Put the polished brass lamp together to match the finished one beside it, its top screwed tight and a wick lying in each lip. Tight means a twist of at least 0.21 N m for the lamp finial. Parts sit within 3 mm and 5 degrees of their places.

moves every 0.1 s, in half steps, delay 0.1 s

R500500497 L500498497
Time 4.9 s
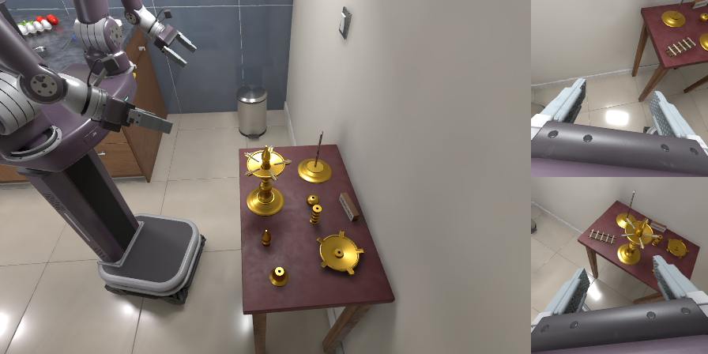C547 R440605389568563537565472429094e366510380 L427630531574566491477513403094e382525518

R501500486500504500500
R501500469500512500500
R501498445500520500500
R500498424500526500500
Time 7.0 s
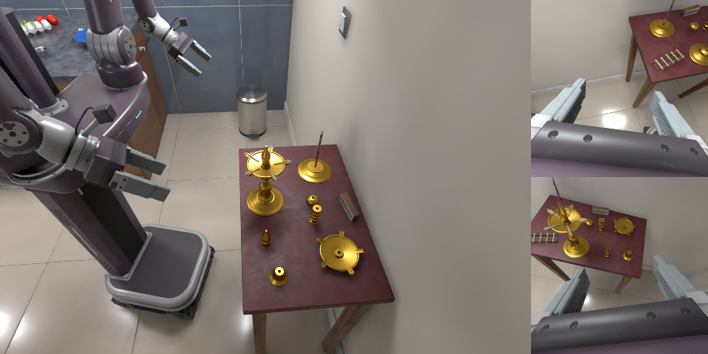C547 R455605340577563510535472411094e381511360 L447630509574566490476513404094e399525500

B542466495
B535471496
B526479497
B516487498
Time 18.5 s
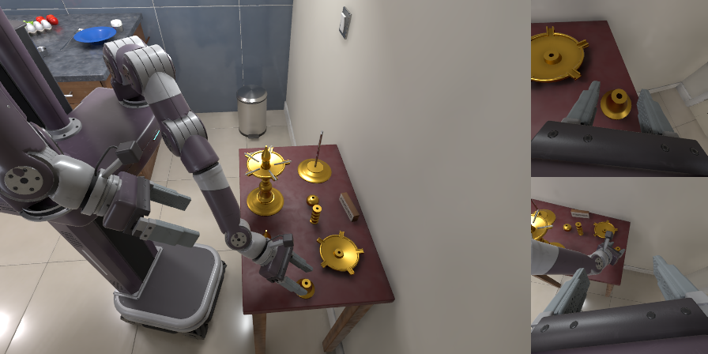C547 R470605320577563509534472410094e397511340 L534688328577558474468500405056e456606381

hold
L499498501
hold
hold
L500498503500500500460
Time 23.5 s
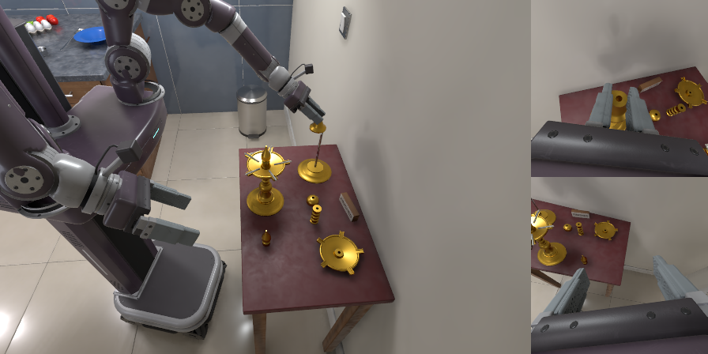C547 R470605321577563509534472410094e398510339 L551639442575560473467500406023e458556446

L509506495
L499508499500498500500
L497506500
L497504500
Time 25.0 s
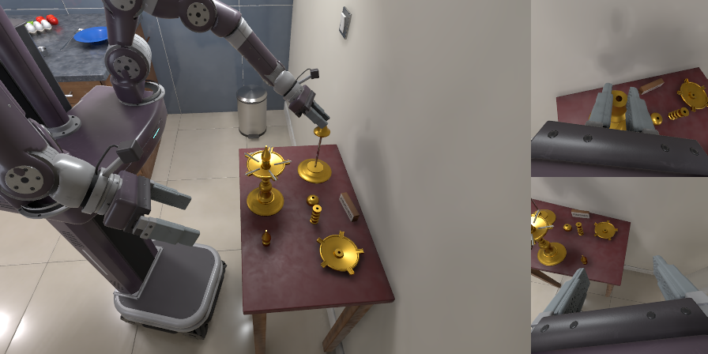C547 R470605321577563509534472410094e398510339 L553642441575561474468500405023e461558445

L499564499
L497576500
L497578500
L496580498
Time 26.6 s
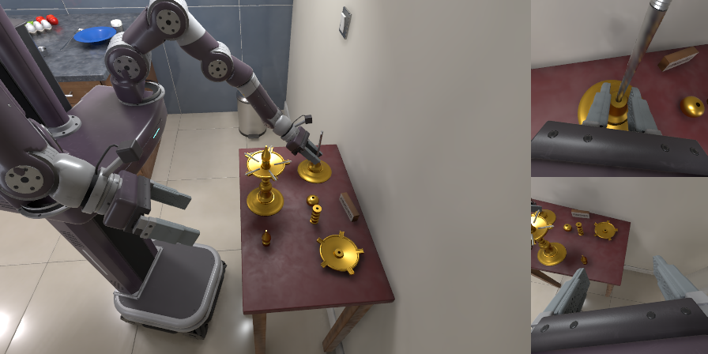C547 R470605321577563509534472410094e398510339 L554683441575561474467500405043e469593446

hold
hold
hold
L481486506
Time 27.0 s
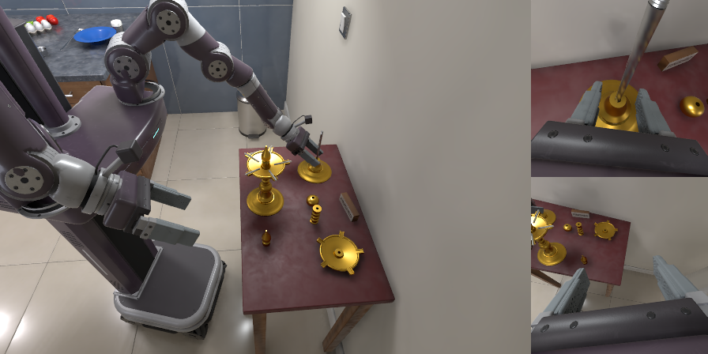C547 R470605320577563509534472410094e398510339 L553683440575561474467500405050e469593446

L464472511
L443470512500508500500
L430480507501520501516
Re499500501 L435500500501528501500e494478529
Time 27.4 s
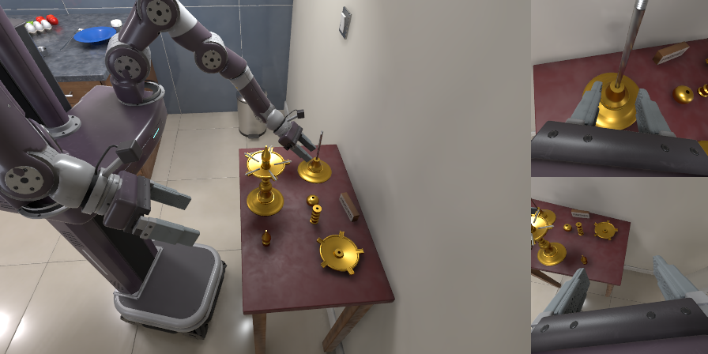C547 R470605320577563509534472410094e398510339 L544678443574561471464500407050e464587448

L444520492501534501500
L453530484500536503500
L462526473500536503500
L479518454500536500500
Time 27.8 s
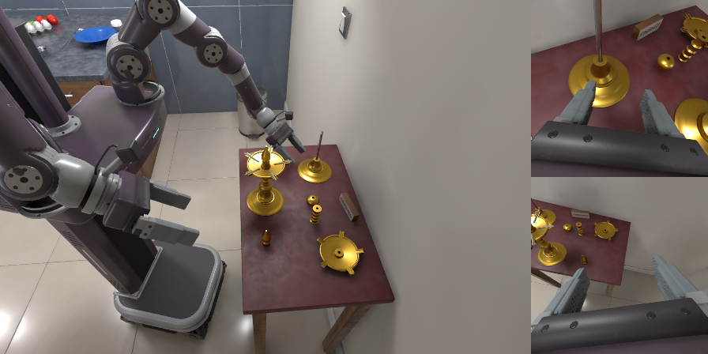C547 R470605321577563509534472410094e398510339 L533682440564562455442500418066e464586453

L500510435499534499500
L521502419499530499500
L534494409497528497500
L539492410496526498500
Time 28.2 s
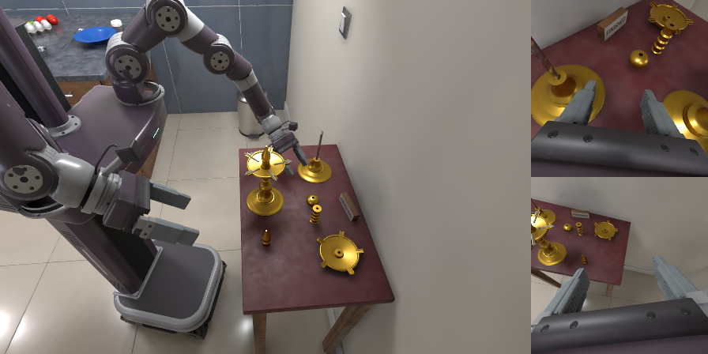C547 R470605321577563509534472410094e398510339 L535684425552561440424500435066e469590451

L539492415496524498500
L528492433497518497500
L517492457497512497500
L508494479
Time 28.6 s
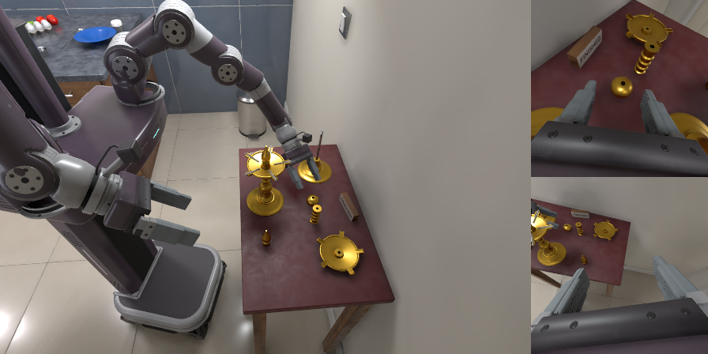C547 R470605320577563509534472410094e398510339 L543683409542559432415500447066e476594444

hold
hold
hold
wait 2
L500516489
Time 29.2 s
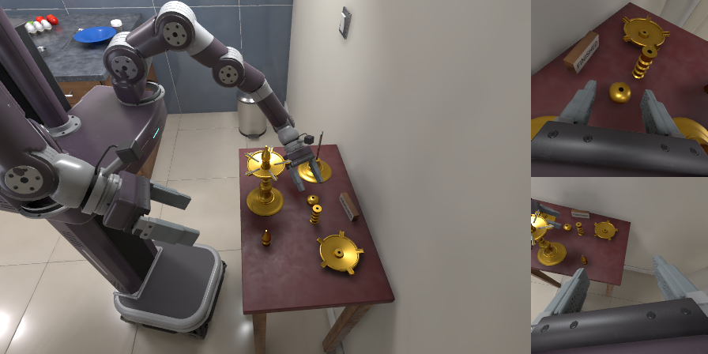C547 R470605320577563509534472410094e398510339 L544683408542559431414500449066e477595442

L504536478
L507542472
L508538473
L508532479
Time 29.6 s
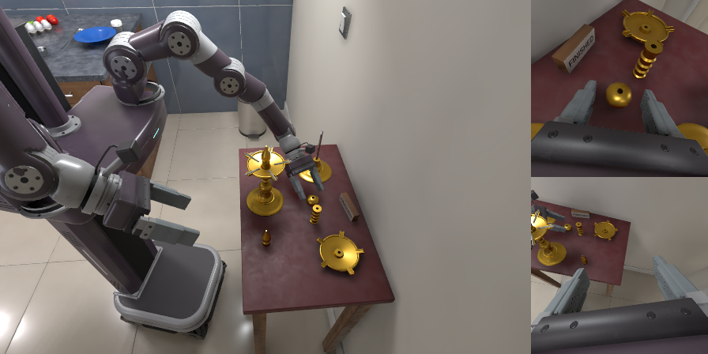C547 R470605320577563509534472410094e398510339 L545690403541559430414500449066e478601440

L506524483
L503512489
L500504497
hold
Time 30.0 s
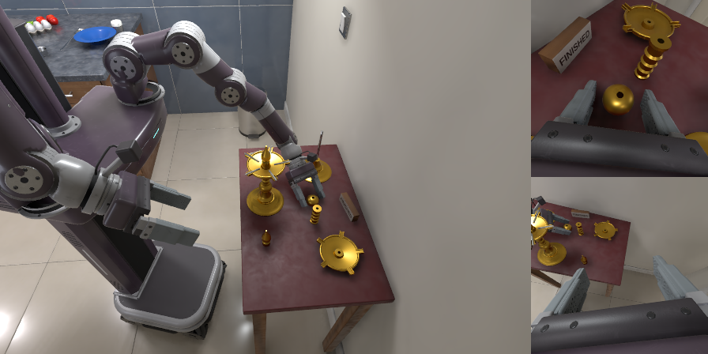C547 R470605320577563509534472410094e398510339 L546695400541559430414500449066e478608438

hold
hold
L497498500500500500460
L497498500500500500460
L500498500500500500460
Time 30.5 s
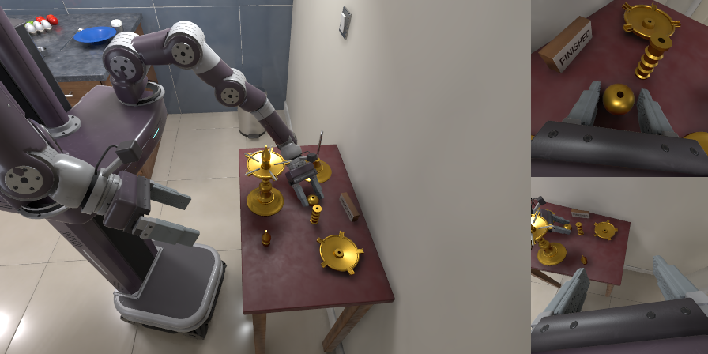C547 R470605320577563509534472410094e398510339 L546695400542559431414500449042e478608438

L500498500500500500490
L499498499500500500490
L497498500500500500490
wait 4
L500474500
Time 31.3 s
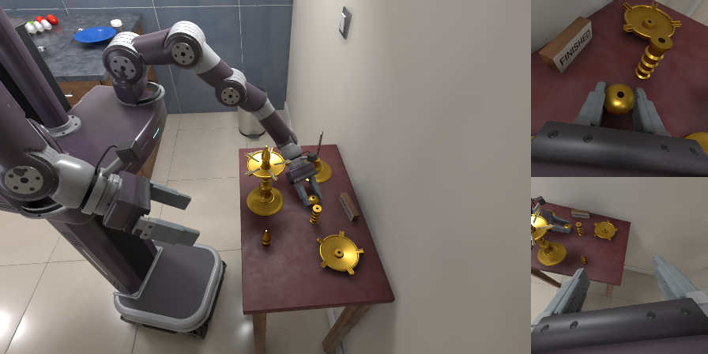C547 R470605320577563509534472410094e398510339 L546695400542559431414500449041e478608438

L504450499
L524428497501502499500
L540416496503504500500
L541402500501502501500
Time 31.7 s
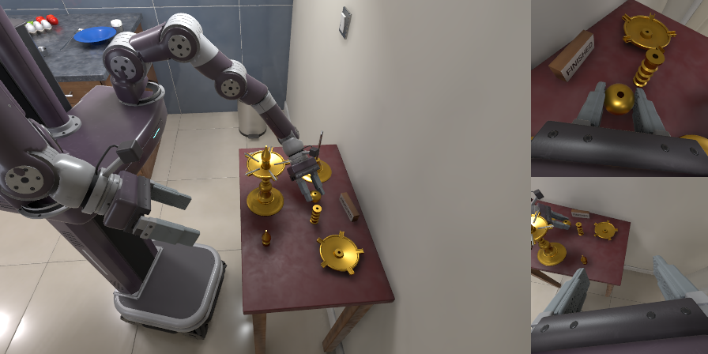C547 R470605320577563509534472410094e398510339 L549687400541559431414500449041e479600438

L532396506501498501500
L519390509500494500500
L505388512499492499500
L499388517499488499500
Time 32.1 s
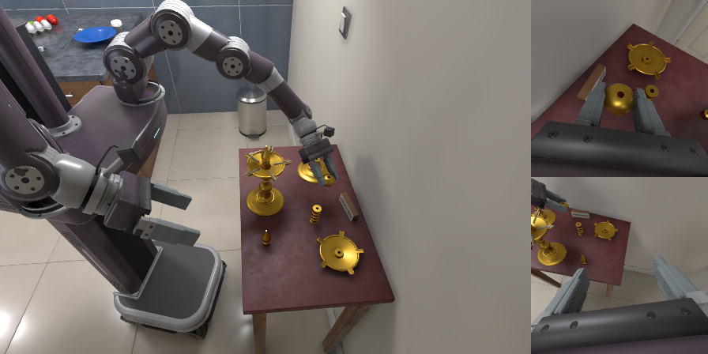C547 R470605320577563509534472410094e398510339 L556666401542561433415500447041e481583438

Re500500500 L495392527497484500500e464416506
L487406545497478500500
L479426566499472499500
L471454578499466499500
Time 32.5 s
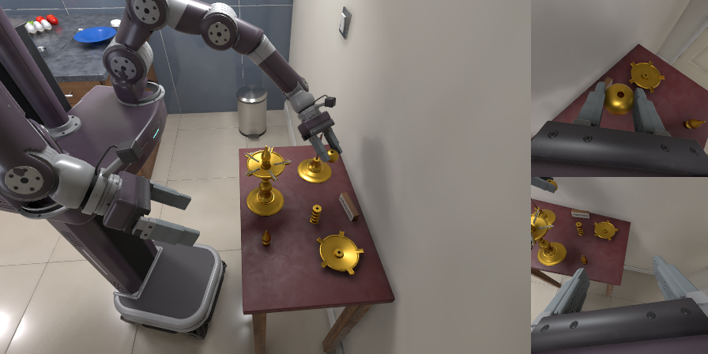C547 R470605320577563509534472410094e398510339 L555645408551560438423500437041e473565439

L467480585499464499500
L464498590499462499500
L464510590500462500500
L462514589500464500500
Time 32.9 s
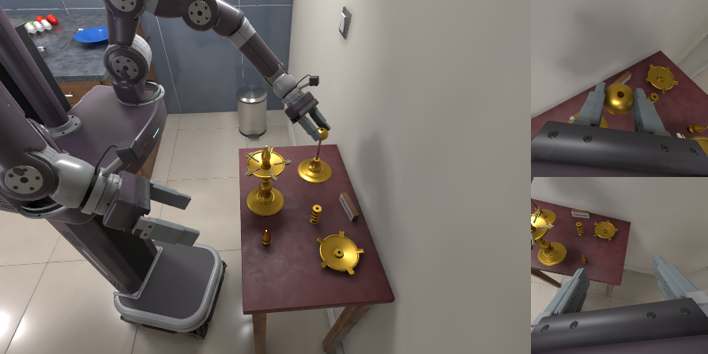C547 R470605321577563509534472410094e398510339 L548640425566559453442500419041e462557444

L464512585500466500500
Re499500501 L470508568500472500500e477496513
Re497500503 L480506546500480500500e493492510
L489502524e498496504
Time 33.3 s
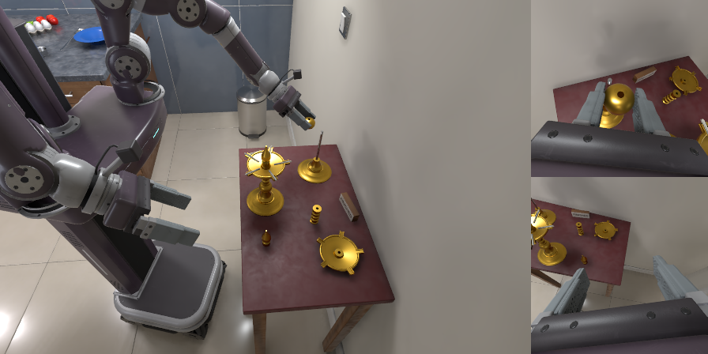C547 R470605321577563509534472410094e398510339 L540643443575559470463500407041e454556447

Re497500503 Le500498503
hold
hold
L516496494
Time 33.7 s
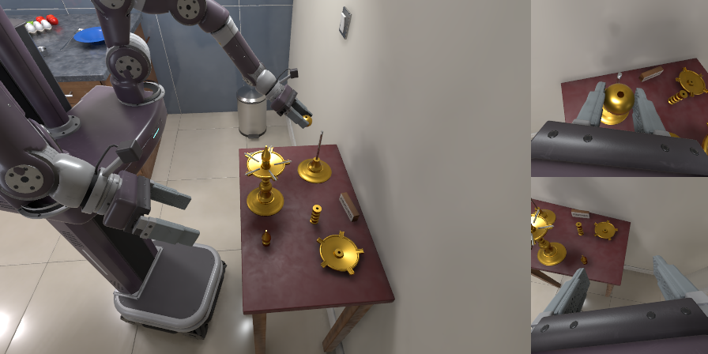C547 R470605321577563509534472410094e398511339 L539644446576559473467500406041e454555448

L533498489
L545500484
L550500481
L542498483
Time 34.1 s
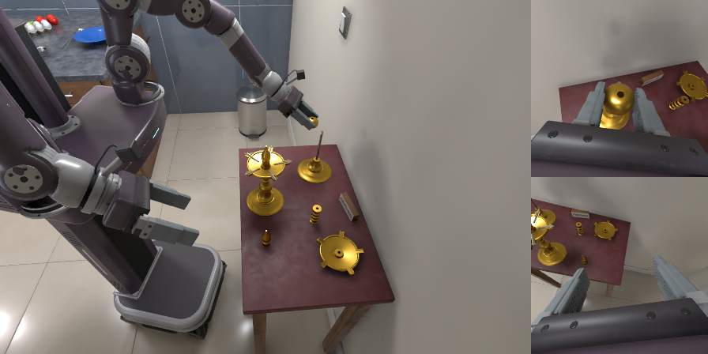C547 R470605321577563509534472410094e398511339 L546644444576559473467500406041e458557447

L532500487
L516502494
L503506497
L499508499
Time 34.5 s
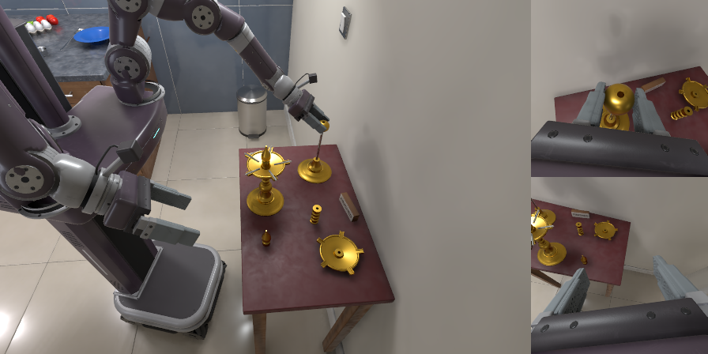C547 R470605321577563509534472410094e398511339 L554645441576559473467500406041e463560446

L499508499
L497504500
hold
hold
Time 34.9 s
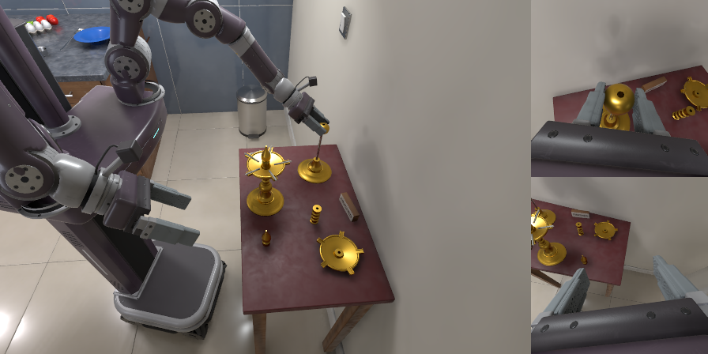C547 R470605321577563509534472410094e398511339 L554648441576559473467500406041e464562446

hold
L497518500
L497542500
L499560499
L499572501
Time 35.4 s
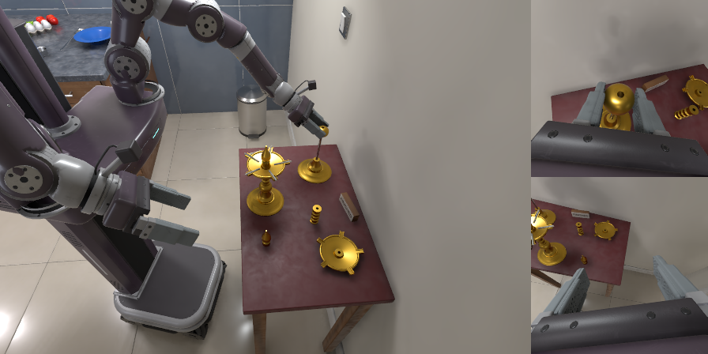C547 R470605320577563509534472410094e398511339 L554652441576559473467500406041e465566446

L496578501
L497576500
L497566500
L497554500
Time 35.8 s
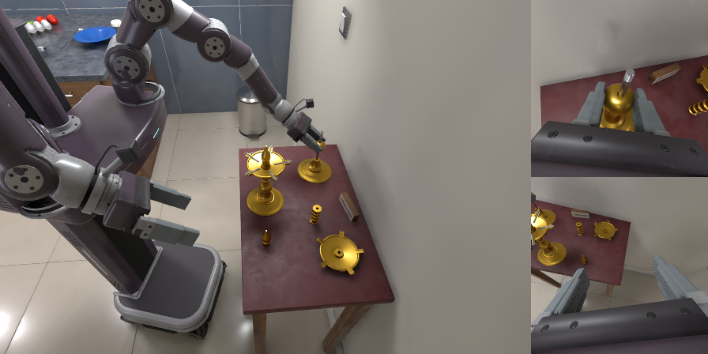C547 R470605320577563509534472410094e398511339 L554669441576559473467500406041e468580447

L497536500
L497520500
L496506501
hold
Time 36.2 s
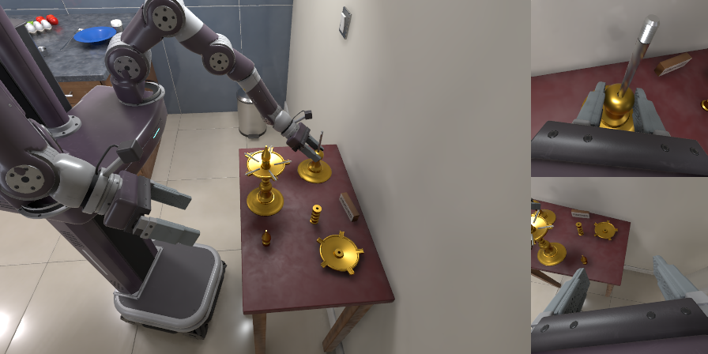C547 R470605321577563509534472410094e398511339 L554678441576559473467500406041e470588447

hold
L497498500500500500521
hold
hold
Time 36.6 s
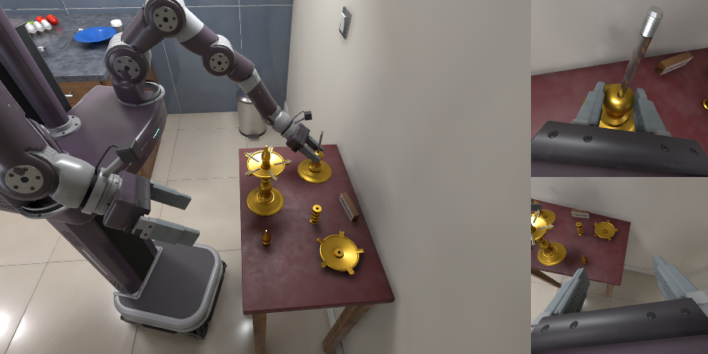C547 R470605320577563509534472410094e398511339 L554679441576559473467500406058e470589447

hold
hold
L499498499
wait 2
L480484508
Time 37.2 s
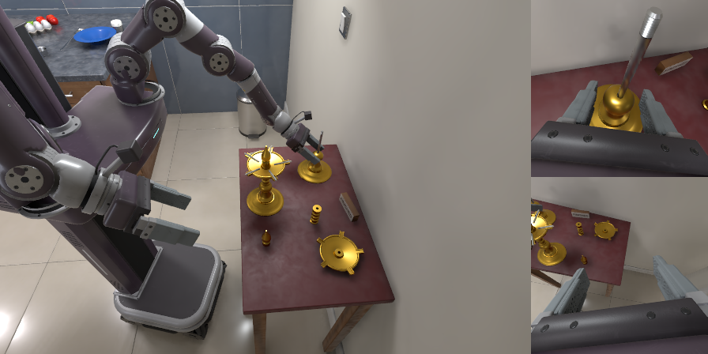C547 R470605320577563509534472410094e398511339 L554679441576559473467500406062e470589447

L460468512501498501500
L443448515501494507500
L434438511502490517500
L440440503502486526500
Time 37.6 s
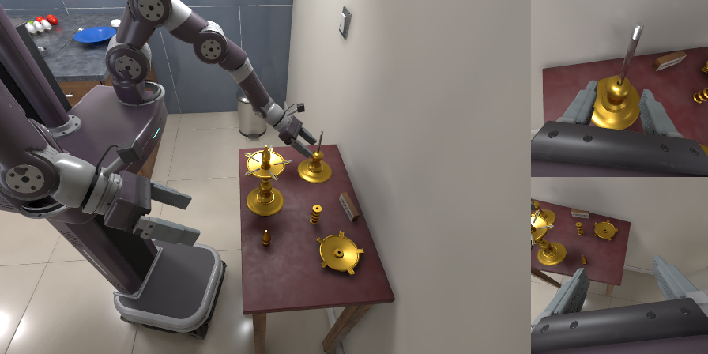C547 R470605321577563509534472410094e398511339 L544671444575562476470499405062e465580448

L452448492503484530500
L466450477503480530500
L479448462503474527488
L498450439503470521500
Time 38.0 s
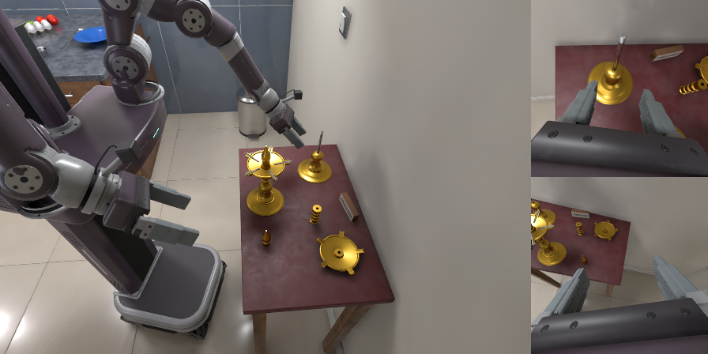C547 R470605320577563509534472410094e398511339 L535659441564576487484497401062e459561443

L512454418504468516500
L521456407505468512500
Re499500501 L524456405505466512500e506498435
L525456406504466510500e523496436
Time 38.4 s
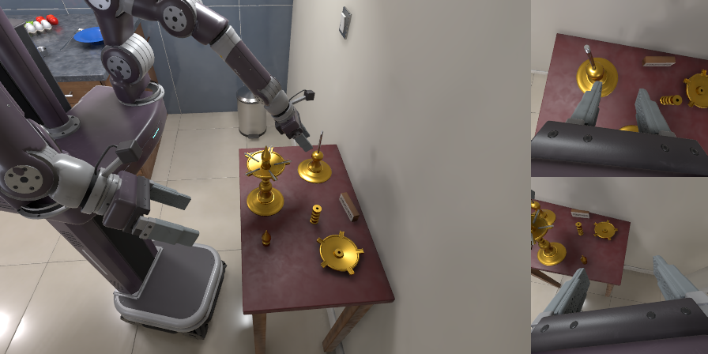C547 R470605320577563509534472410094e398511339 L539650424556583505509500400050e455556430

L525458409505466509500e528502436
L522462406505466509500e533514435
Re504498496 L520468403504466507500e538522429
L516484402503466503500
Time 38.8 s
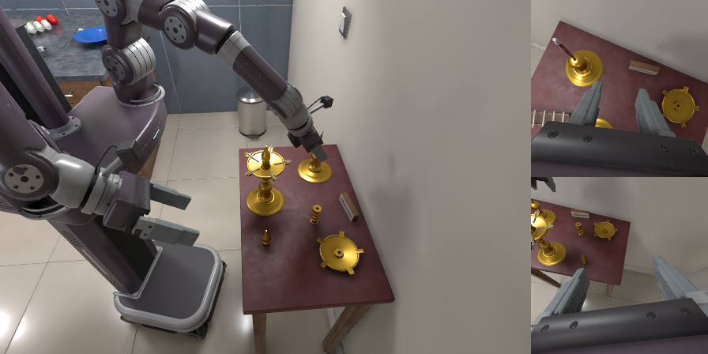C547 R470605320577563509534472410094e397511340 L544641404547586522534505406050e461556416

L511504403504468496500
L502536417509476486500
L492564435509484478500
L482584460510494472500
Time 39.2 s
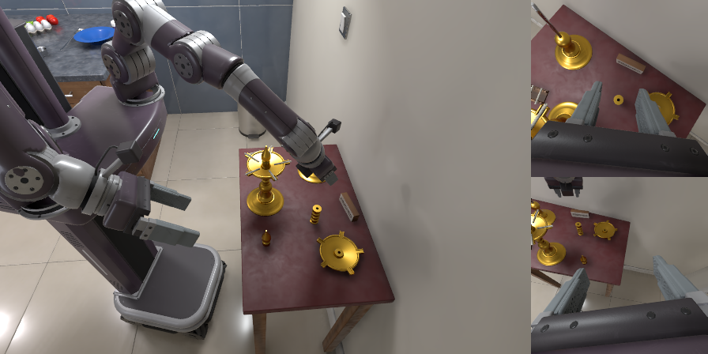C547 R470605320577563509534472410094e398511340 L546645384545582536554508416050e467568399

L477594481511502468500
L473598495511508468500
L474594502510510472500e474576489
L479576506507508478500e483556491
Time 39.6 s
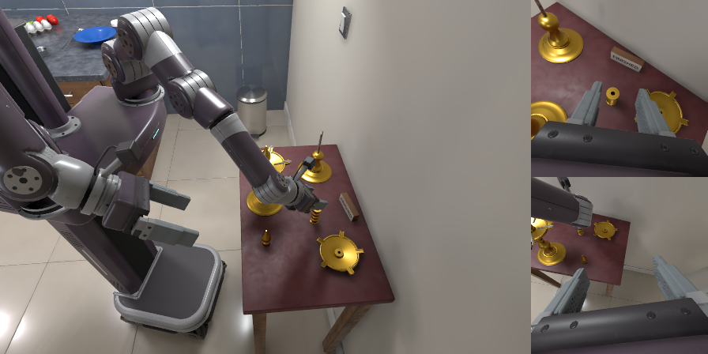C547 R470605320577563509534472410094e398511340 L542665380561567542555503416050e463586392

L484552506505508485500e490536493
Re503498497 L491524505503506492500e494518497
L494508503e499506499
hold
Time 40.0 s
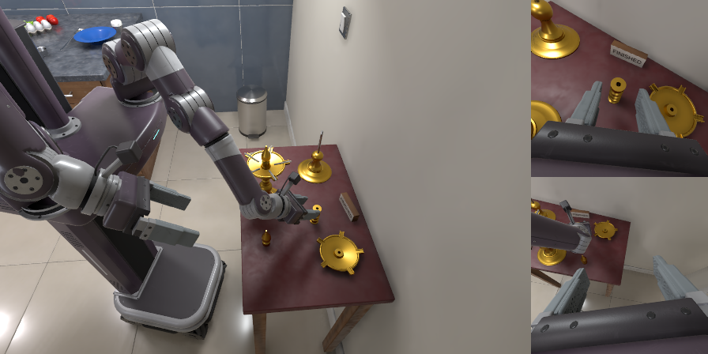C547 R470605320577563509534472410094e397511340 L539674380569559542551500414050e460595390

hold
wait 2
L498498504
L500498506
hold
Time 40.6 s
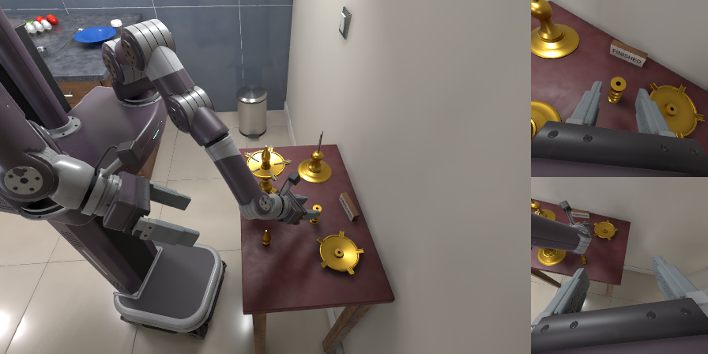C547 R470605320577563509534472410094e398511340 L539674380569559541551500414050e460595390

hold
hold
L511516509
L523532517
L526540520
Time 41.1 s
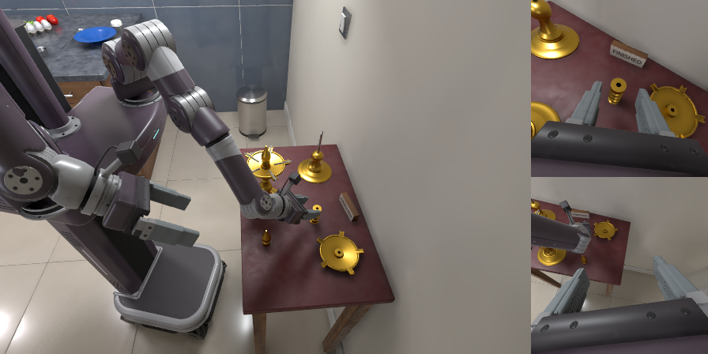C547 R470605320577563509534472410094e398511340 L541676381569559541551500414050e461596391

L525536518499500499500e520532504
Re501500499 L521532516e518528502
L515526513
L507512507
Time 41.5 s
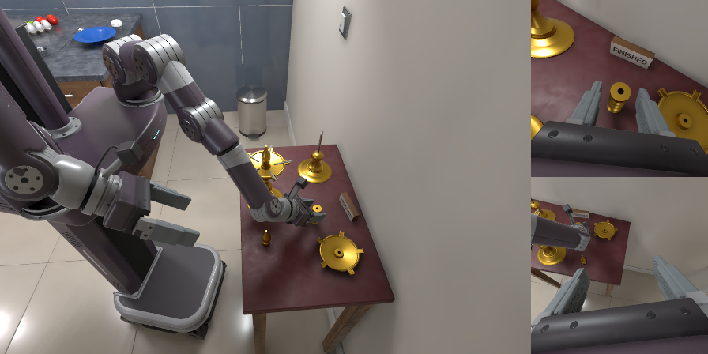C547 R470605320577563509534472410094e397511340 L546684385569559542552500414050e465604392

L501504504
hold
hold
L499498501500500500460
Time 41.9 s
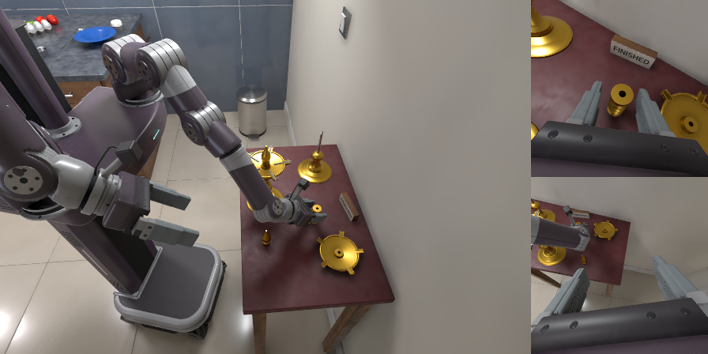C547 R470605320577563509534472410094e398511340 L547686386570559541551500414050e466606392

L499498501500500500460
L499498501500500500464
L499498501
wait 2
L500474500
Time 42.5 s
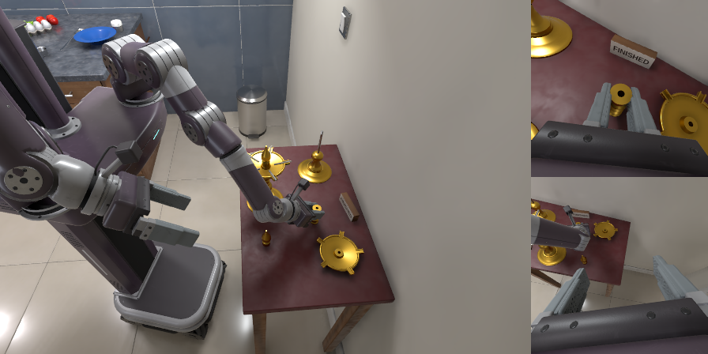C547 R470605320577563509534472410094e398511340 L547686385570559542551500414026e466606392

L509448498
L533430486502498496500
L553422481505498493500
L555416498505500493500
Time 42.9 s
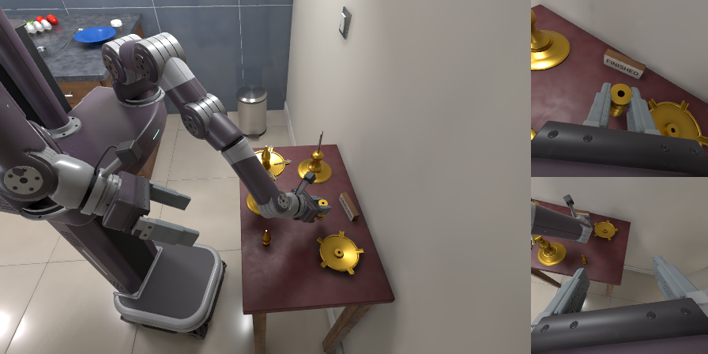C547 R470605320577563509534472410094e398511340 L552675383570557543552500415026e467600392

L544414525502504493500
L516418556500508497500
L491424579499508501500
L478428588498508504500
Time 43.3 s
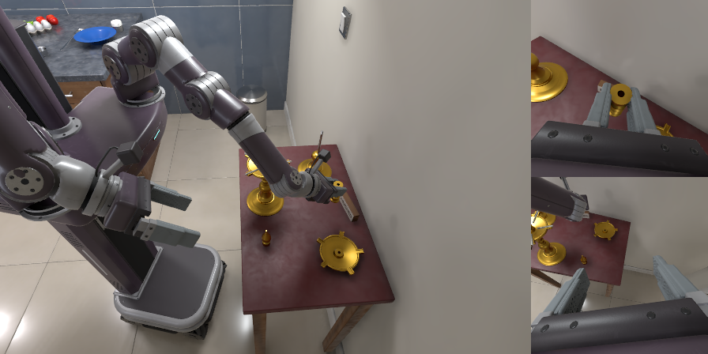C547 R470606320577563509534472410094e398511340 L559658390574555540548499412026e470588395

L476430590498506504500
L473434589500506503500
L466440591500506503500
L455448593501506504500
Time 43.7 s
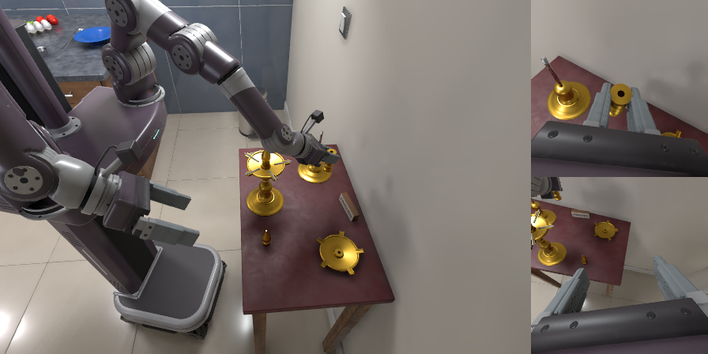C547 R470605320577563509534472410094e398511339 L554644409575557534542499409026e464568409

L446458593500506503500
Re499500501 L438470589501506501500e448448553
Re497500503 L436480584501504501500e457450545
Re497500503 L445488564501502501500e467462533
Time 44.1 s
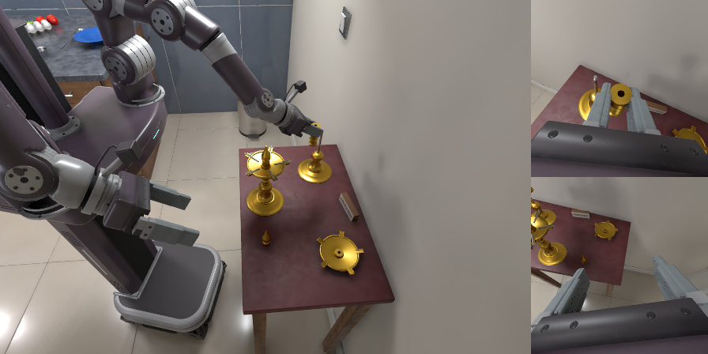C547 R470605321577563509534472410094e398511339 L542636428576558530537500407026e452555422

L458496544e475480523
L479498522500500500500e488492511
Le498498504
hold
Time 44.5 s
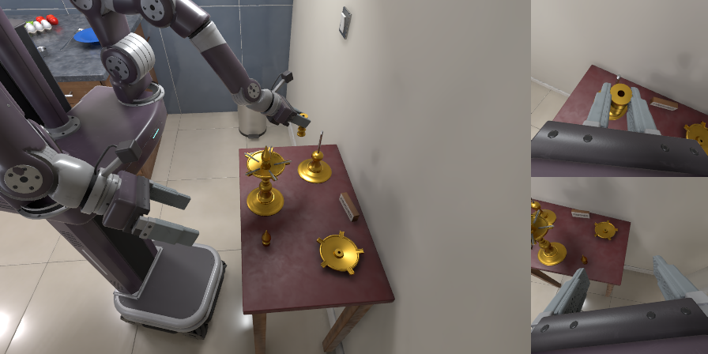C547 R470605320577563509534472410094e398511340 L535635436576559529536500407026e446549427

hold
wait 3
L497496500
hold
hold
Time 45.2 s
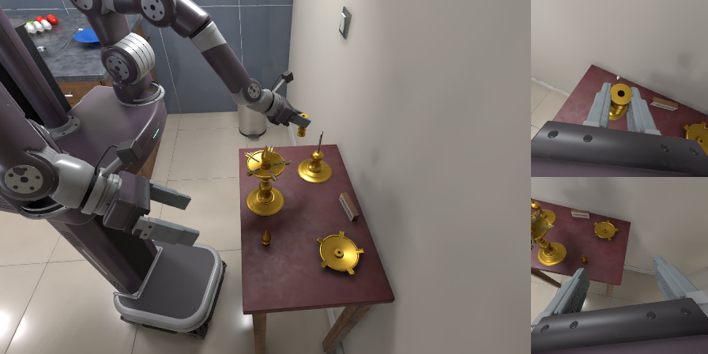C547 R470605320577563509534472410094e398511340 L535635436576559529536500407026e446549427

hold
L518498508e520502501
L540500514e537508504
L554500521e542514507
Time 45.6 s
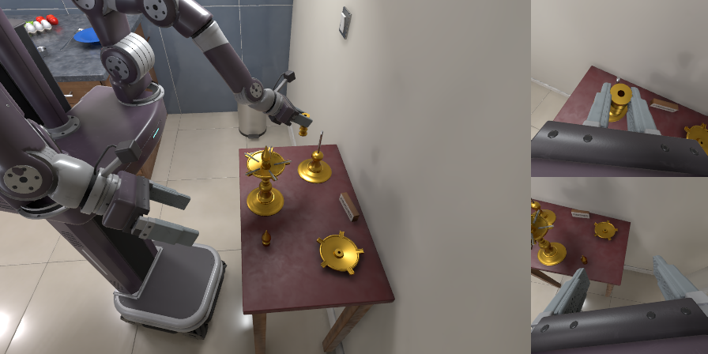C547 R470605320577563509534472410094e398511340 L538635437575559529536500407026e448549428

L560500524e541518509
L558498522e541518509
L550498519e535518509
Re503498497 L531500513e524514505
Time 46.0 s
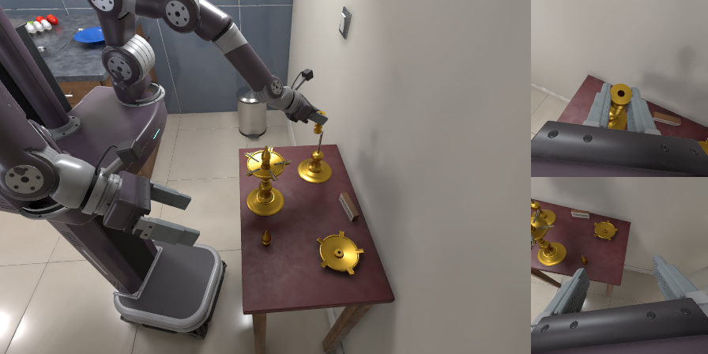C547 R470605320577563509534472410094e397511340 L551636441575559529536500407026e457553429

L511504506e511514503
L500508503e504512502
L497510500501500499500e504512502
L497506500e504506499
